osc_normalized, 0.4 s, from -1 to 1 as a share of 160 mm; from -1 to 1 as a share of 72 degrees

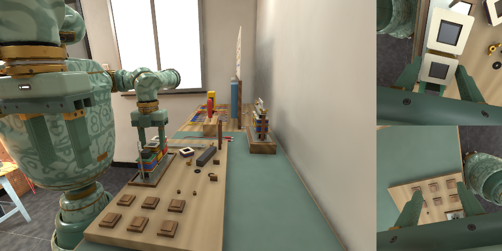R 420 -366 236, 0 0 -100, -100 -1 0, 57. L 402 -38 114, -1 0 -100, 100 1 -1, 57. Base. Camera 665 -562 348, -24 93 -29, 97 23 -7

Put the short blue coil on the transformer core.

[0.000, 0.000, 0.000, 0.000, 0.000, 0.000, -0.03, 0.003, 0.000, 0.133, 0.000, 0.001, -0.007, -0.03, 0.000, 0.000, 0.000]
